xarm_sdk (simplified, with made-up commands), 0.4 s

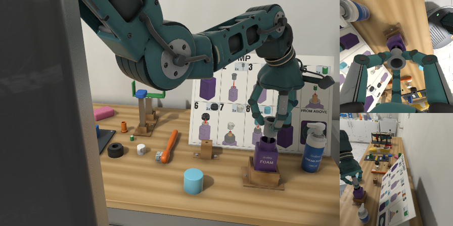R 298 -493 170, 1 1 -100, -17 99 1, 26, tips 0 -21 151, 19 11 151, -19 11 151. Base. Camera -211 -108 482, 87 -23 -44, -26 -97 -1
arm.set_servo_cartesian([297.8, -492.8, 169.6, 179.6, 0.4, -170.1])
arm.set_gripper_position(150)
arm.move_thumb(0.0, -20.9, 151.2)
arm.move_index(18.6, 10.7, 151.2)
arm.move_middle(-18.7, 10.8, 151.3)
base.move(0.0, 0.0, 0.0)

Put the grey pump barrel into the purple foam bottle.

arm.set_servo_cartesian([297.9, -492.8, 164.9, 179.7, 0.5, -170.1])
arm.set_gripper_position(66)
arm.move_thumb(0.0, -14.3, 148.0)
arm.move_index(9.2, 5.7, 146.8)
arm.move_middle(-9.2, 5.7, 146.8)
